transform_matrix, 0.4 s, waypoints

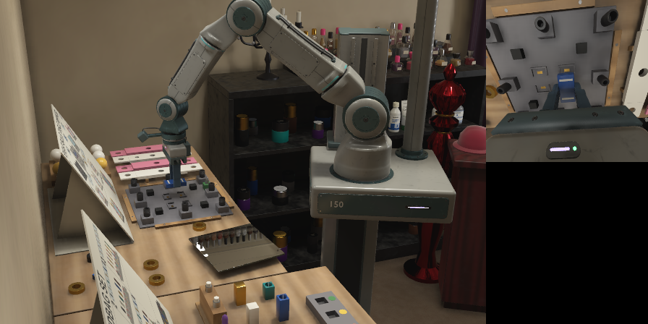R -45 -518 56, 0 -1 -100, -91 -41 1, 29. Base. Camera 1555 -168 760, -93 -9 -37, -9 100 0
matrix: 0.411 -0.912 -0.004 -0.045 -0.912 -0.411 -0.006 -0.518 0.004 0.006 -1.000 0.056; gripper: 0.029
base: 0.000 0.000 0.000

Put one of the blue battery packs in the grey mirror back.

matrix: 0.412 -0.911 -0.003 -0.045 -0.911 -0.412 -0.006 -0.523 0.004 0.005 -1.000 0.030; gripper: 0.000
base: 0.000 0.000 -0.001
